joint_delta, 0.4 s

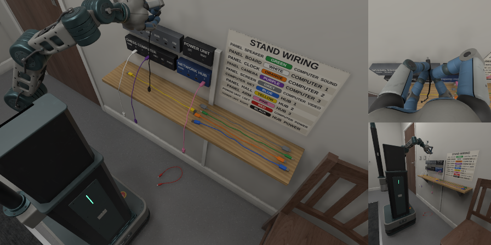R joints 43 109 25 48 -73 33 153, -95 -577 1211, 2 -89 -45, -71 30 -63, 8, tips 0 -13 158, 21 0 124, 0 13 160, -16 0 159. Torso joints 492. Base. Camera -701 50 1693, 36 -49 -80, -80 -60 0

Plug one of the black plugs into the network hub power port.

R608498422614413464468492t500499500i500500500m500493497r505500498 B500500500
